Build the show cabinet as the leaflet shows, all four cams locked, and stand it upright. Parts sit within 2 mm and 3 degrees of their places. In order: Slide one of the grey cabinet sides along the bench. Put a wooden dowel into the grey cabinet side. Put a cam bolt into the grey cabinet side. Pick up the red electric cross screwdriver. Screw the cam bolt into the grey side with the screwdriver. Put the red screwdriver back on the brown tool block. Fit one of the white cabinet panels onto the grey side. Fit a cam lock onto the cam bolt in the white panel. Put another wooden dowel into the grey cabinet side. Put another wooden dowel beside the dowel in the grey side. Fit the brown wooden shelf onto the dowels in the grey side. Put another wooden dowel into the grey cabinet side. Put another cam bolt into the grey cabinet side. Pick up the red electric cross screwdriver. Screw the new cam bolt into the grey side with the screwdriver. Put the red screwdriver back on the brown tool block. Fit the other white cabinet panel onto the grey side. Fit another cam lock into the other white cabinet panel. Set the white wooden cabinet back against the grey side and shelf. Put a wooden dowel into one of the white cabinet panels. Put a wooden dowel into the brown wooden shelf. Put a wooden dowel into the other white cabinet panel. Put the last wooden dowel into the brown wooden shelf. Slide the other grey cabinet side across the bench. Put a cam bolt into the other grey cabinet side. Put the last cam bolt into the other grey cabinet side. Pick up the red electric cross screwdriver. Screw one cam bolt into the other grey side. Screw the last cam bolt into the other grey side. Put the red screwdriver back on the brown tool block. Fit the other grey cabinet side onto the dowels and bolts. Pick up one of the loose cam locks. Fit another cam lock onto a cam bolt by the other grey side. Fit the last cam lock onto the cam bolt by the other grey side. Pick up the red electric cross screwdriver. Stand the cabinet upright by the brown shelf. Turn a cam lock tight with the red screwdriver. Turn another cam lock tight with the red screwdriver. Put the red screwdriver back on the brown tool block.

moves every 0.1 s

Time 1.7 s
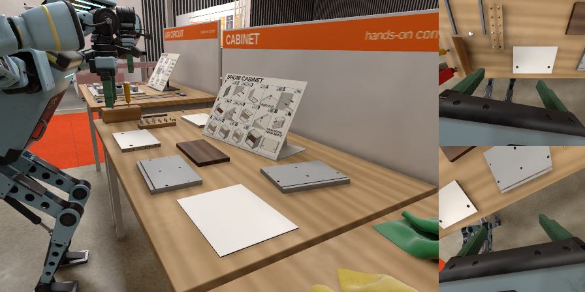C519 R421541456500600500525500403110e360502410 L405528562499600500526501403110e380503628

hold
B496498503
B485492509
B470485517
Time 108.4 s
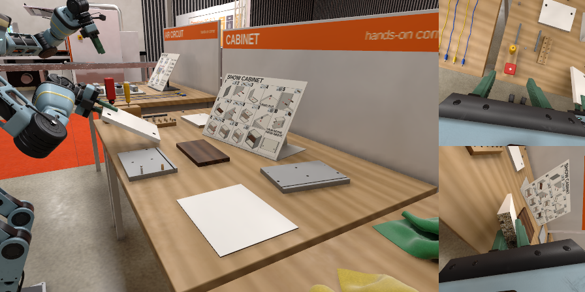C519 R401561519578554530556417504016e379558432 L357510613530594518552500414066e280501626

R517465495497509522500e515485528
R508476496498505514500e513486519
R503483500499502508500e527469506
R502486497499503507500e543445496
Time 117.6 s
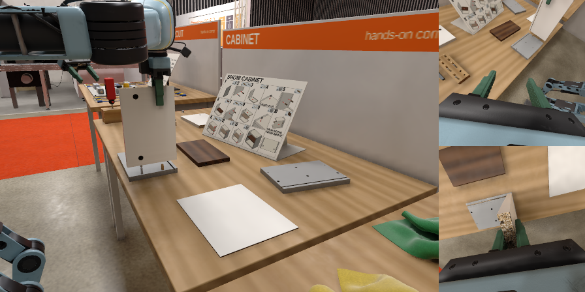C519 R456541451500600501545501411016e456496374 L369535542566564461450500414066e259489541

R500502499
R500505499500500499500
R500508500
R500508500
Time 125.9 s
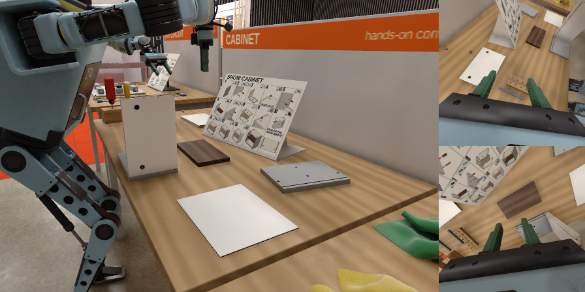C519 R488522508501600500516500401040e464483436 L432535620552564443426500433066e327488654

B515521489
B513518491
B510514492
B508511494
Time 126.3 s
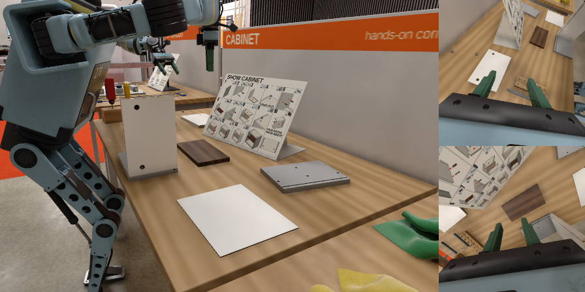C519 R492522513501600500513500401040e465483442 L440535627550564441424500435066e336488663

B505507496
B503504498
hold
hold
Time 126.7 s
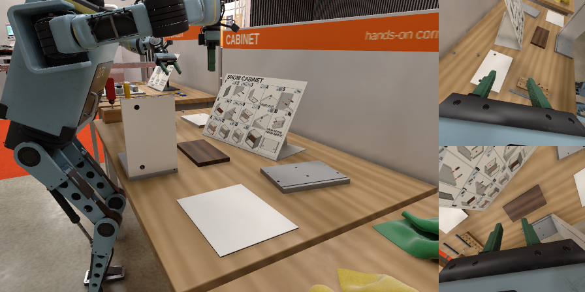C519 R493522514501600500513500401040e466483443 L442535629549564441423500436066e338488666

hold
R503500494500500497500 L506497501498496502460
R507500486501499494500 L514495502495492504500
R514499473502499489500 L527492503491485507500
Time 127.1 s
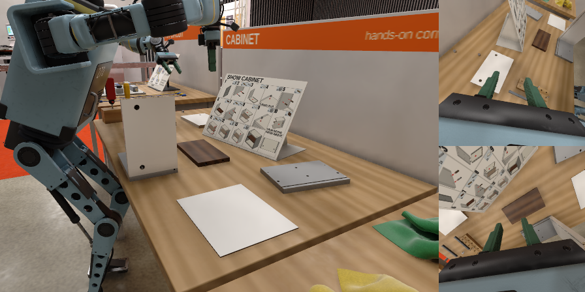C519 R494522511506600501513500401040e465483440 L444534629551563442427495432046e340488667

R519499463503499484500 L538492505488479510500
R522499456503498480500 L545500506486476513500
R524498453503498479500e473505449 L548510507486476515500
R525497452504498478500 L550519507488477516500
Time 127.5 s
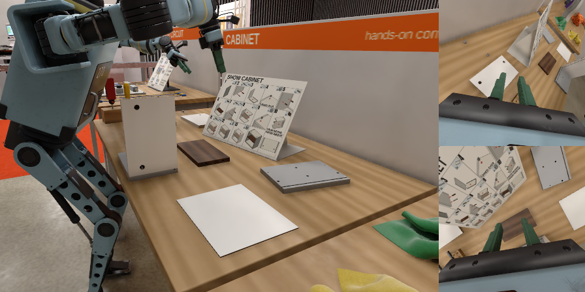C519 R504521494532595506516501401040e457485421 L463534632558562447456469415026e354492671

R524497452504498478500 L550524507490478517500
R523497452503498479500 L549526507493480517500
R524496452503499479500 L548527508496482516500
R524496452504499478500 L548528509500483515500e555518491
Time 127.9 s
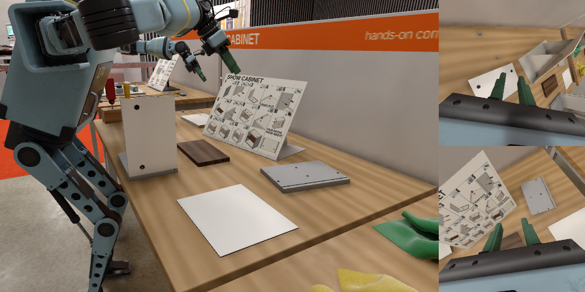C519 R514520473560579512519501402040e442491402 L484545635556571456492452412026e377503671

R523496452504498478500 L548529510503484514500e556512487
R521495454503498479500 L549528510507485512500
R519495458503498481500 L548529510511485510500
R514496469502499486500 L548529511515486507500
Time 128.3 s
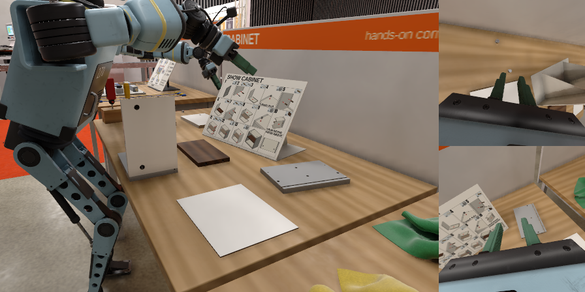C519 R524518454580557518522500402040e425496390 L504558639549583474520461410026e401508664

R509497481502500491500 L547530512517486504500
R504498492 L544534512518487502500
R501500497500500499500 L540537512519488499500
L536538511518490497500e536512465
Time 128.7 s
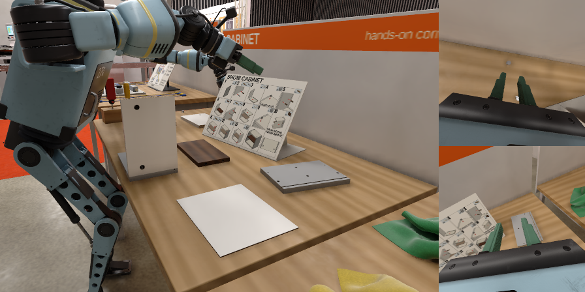C519 R526517448585550519522500403040e421496388 L523572644548588505538484409026e421513651

L530538509517491496500e531513464
L522528507513494496500
L513518504508496498500
R500500501 L505509504504498499500
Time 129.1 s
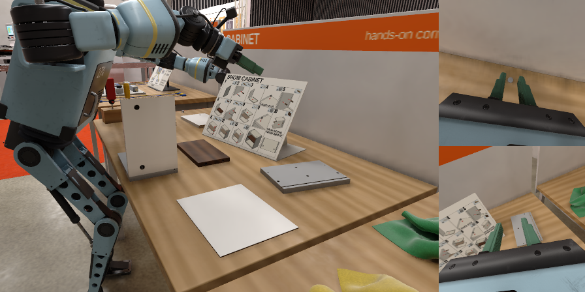C519 R526517448585550519522499402040e421496388 L533585647549583525547499412026e431518638

hold
hold
hold
hold
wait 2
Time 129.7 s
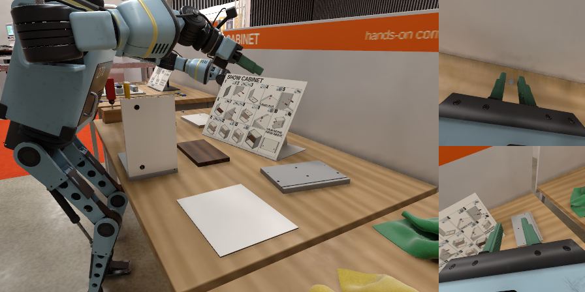C519 R526517449585550519522499403040e421496388 L533585647550583526547500412026e432518637

L501500501
hold
hold
hold
L501509498
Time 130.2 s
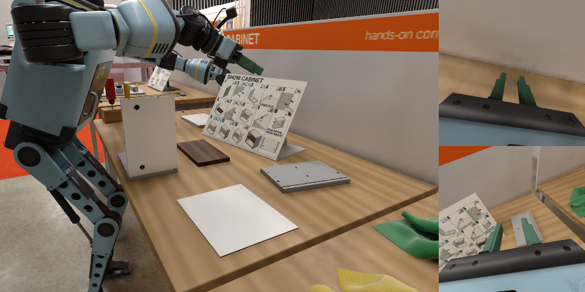C519 R526517449585550519522499403040e421496388 L533585647550583526547500412026e432518637

L502518497
L502521498
L501517500501500500500
L500510500
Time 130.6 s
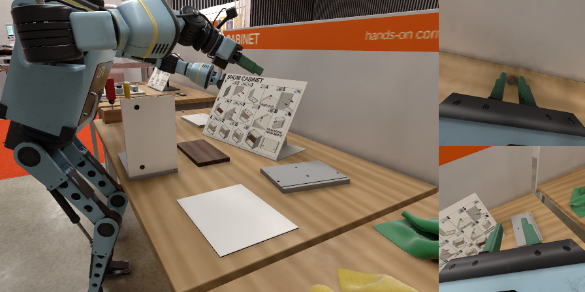C519 R526517449585550519522499402040e421496388 L534593646550583526547500412026e433522632

L499504500
hold
hold
L501502500
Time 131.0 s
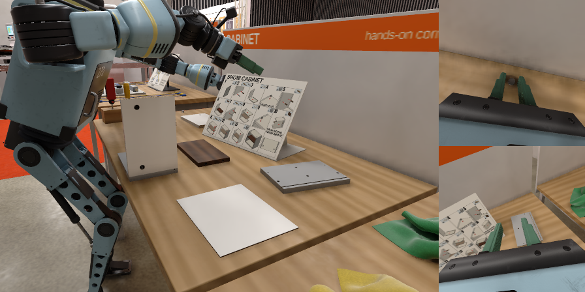C519 R526517449585550519522499403040e421496388 L534594646550583527547500412026e433523632

L501503500499500501500
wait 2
L500500500
hold
L500500500500500500474
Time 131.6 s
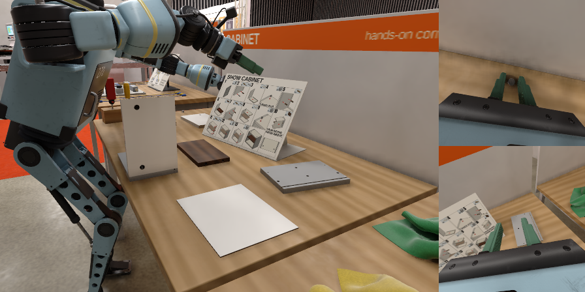C519 R526517449585550519522499403040e421496388 L534595646549583526547500412026e434523631

hold
hold
hold
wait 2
L500495500
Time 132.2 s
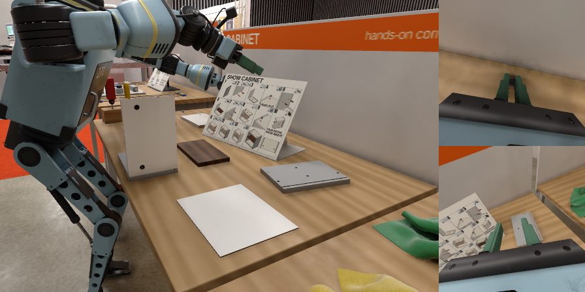C519 R526517449585550519522499402040e421496388 L534595646549583526547500412013e434523631

L500489500
L499479499500501500500
L498471496500502500500
L497461490500504500500e492479521
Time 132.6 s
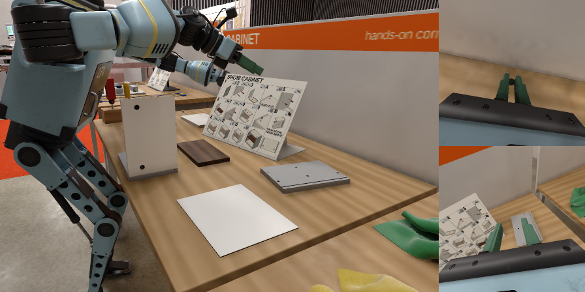C519 R526517449585550519522499403040e421496388 L534586646550583525546500411013e432519636

L495456482500507500500e490476522
L493454476500510500500e490477520
L491453471500512501500e490478517
L490455466500514501500
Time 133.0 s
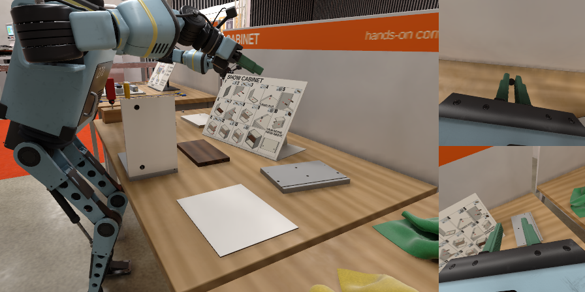C519 R526517449585550519522499403040e421496388 L531567636553583519533500406013e428509645

L489458462500515501500
L488461458500517500500
L487463456500518500500
L486464455500518501500e500483502
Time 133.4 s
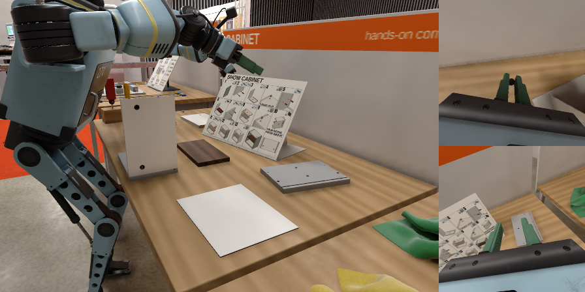C519 R526517449585550519522499403040e421496388 L526549619556583506510501400013e425503648

L486463455499518501500e500482501
L486464455499519501500
L486464455500519500500
L486464455500518500500
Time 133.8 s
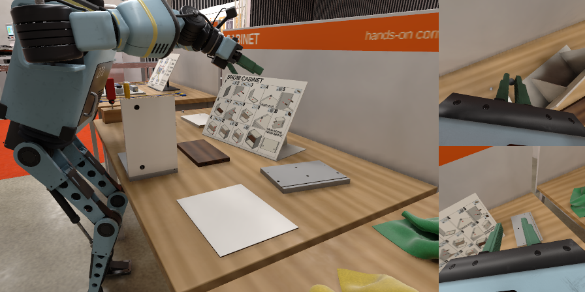C519 R526517449585550519522499402040e421496388 L520534599555583490482500402013e426496648

L486464455500518500500
L486467454500519501500
L485470454500519501500e510483487
L484479453500519500500e511489486
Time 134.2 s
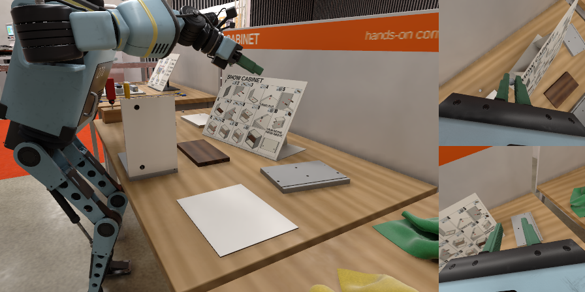C519 R526517449585550519522499402040e421496388 L515521582550583478459500409013e430490643

L485488455500518500500e511495486
L488499466500514501500
L493501478499509500500
L496503489499505500500
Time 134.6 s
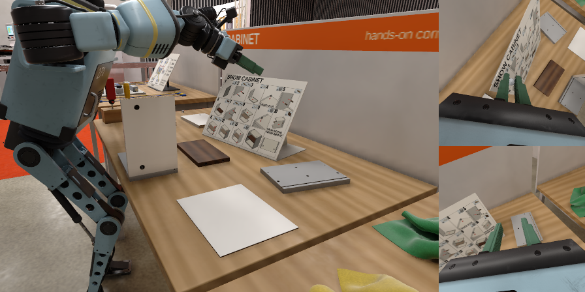C519 R526517448585550519522500402040e421497388 L510516566544584467439500421013e434489638

hold
L500500500
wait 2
B496498503
B488493508
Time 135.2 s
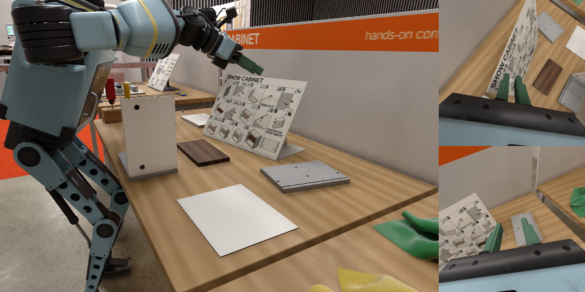C519 R526517449585550519522499403040e421497388 L509517564543583465437500422013e434490638

B478487513
B469482518
B461478523
B455474527
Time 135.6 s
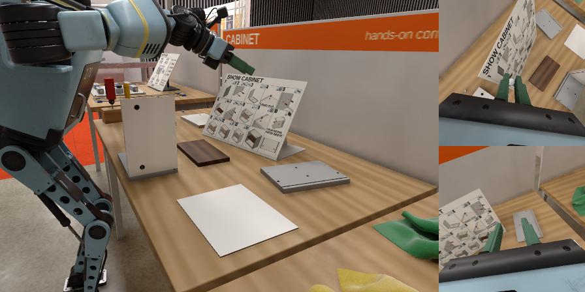C519 R519517448583550523527499404040e417497382 L495517562545583467441499419013e417490633

B450470531
B446467534
B443466535
B442465536
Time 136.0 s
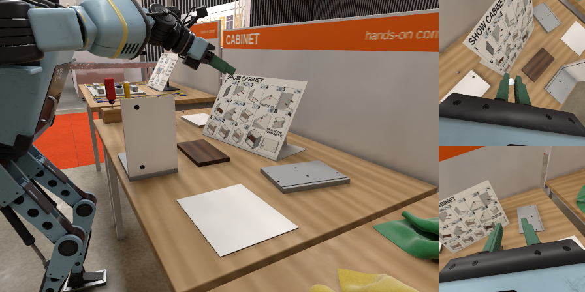C519 R507517447581550531536499407040e411497371 L474517559547583471449499414013e385490620

B442465536
B443465536
B445467534
B449470531
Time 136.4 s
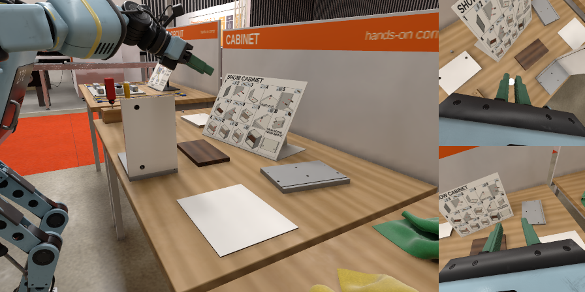C519 R490517443577550540547499411040e405497358 L444517550550583477459500409013e353490603

B455473527
B461477524
B468482520
B477487515
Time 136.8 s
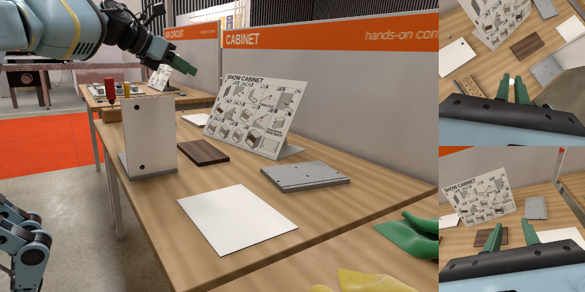C519 R480517440574550546553500415040e401497349 L426517543552583481466500406013e332490589

B486492509
B494496503
hold
hold
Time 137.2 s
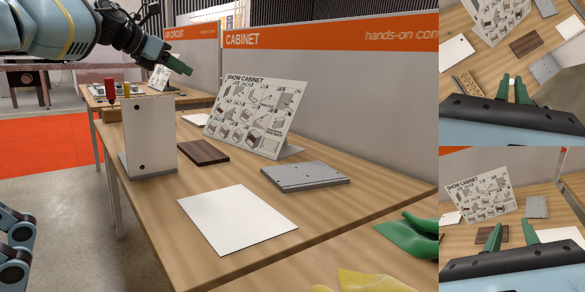C519 R478517439573550547554499416040e401497346 L423517542552583482468500405013e327490586

hold
hold
hold
hold
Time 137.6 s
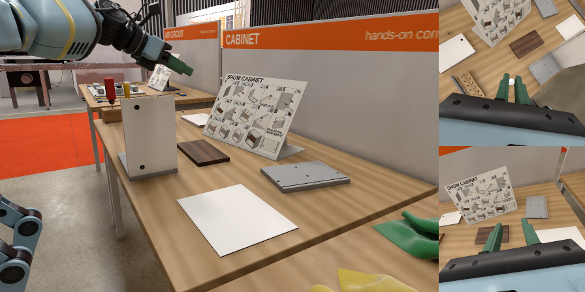C519 R478517439573550547554499416040e401497346 L423517542552583482468500405013e327490586

hold
L500508500
L500518500
L500533501
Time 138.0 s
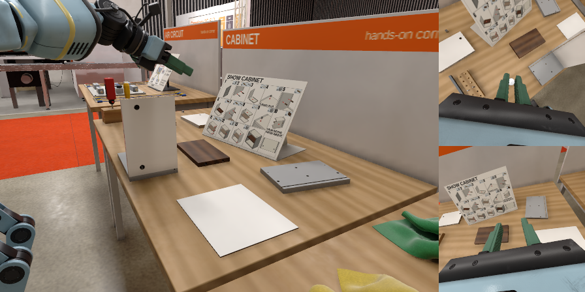C519 R478517439573550547554499416040e401497346 L423521542552583482468500405013e327491586

L500546500
L499554500e495525503
L499556500e495525502
L499556500e496526500
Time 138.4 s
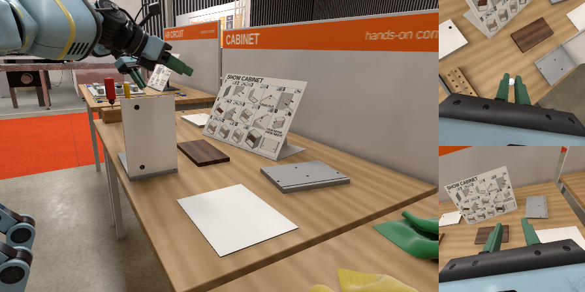C519 R478517439573550547554499416040e401497346 L423545542552583482467500405013e325502587

L499558500e497527498
L500557501e497527497
L500557501e498527496
L499557500e499527494
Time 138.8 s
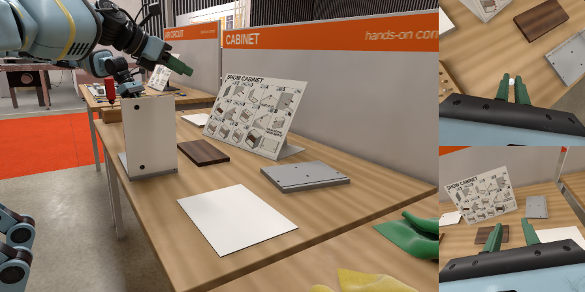C519 R478517439573550547554499416040e401497346 L422570542552583482467499405013e325514586

L499555500e499526492
L500549500e500523492
L500542500e501520492
L500531500e500515494
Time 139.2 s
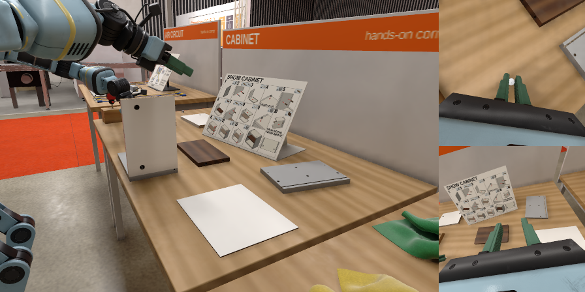C519 R478517439573550547554499416040e401497346 L422589542552583482467499405013e325524582

L500520501
L499512500
L500505500
hold
hold
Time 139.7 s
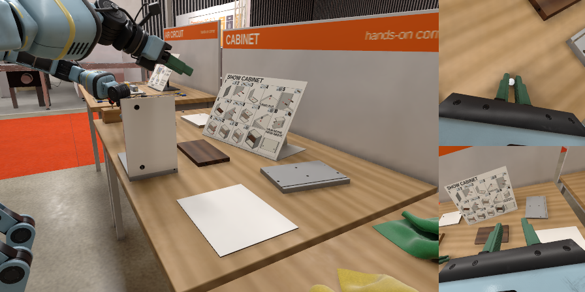C519 R478517439573550547554499416040e401497346 L422594542552583482467500405013e325527581

L500501500500500500514
hold
hold
hold
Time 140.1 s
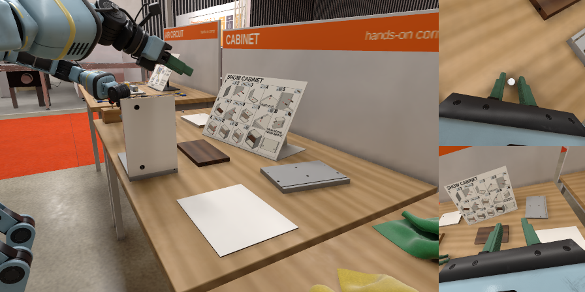C519 R478517439573550547554499416040e401497346 L422595542552583482467500405027e325527581

L500495500
L500487500
L500481500
L500480500
